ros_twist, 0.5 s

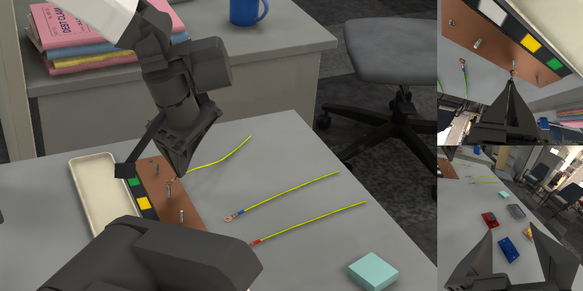R 302 -368 121, 74 59 -32, 65 -52 55, 75. L 367 156 43, 36 13 -92, -33 94 0, 4. Camera 6 -655 696, 39 73 -56, 89 -46 2

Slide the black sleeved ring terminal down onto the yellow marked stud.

right_twist: {linear: {x: 0.000, y: 0.000, z: 0.000}, angular: {x: 0.00, y: 0.00, z: 0.00}}
right_gripper: {position: 0.075}
left_twist: {linear: {x: 0.001, y: -0.002, z: 0.000}, angular: {x: -0.01, y: 0.00, z: 0.01}}
left_gripper: {position: 0.000}
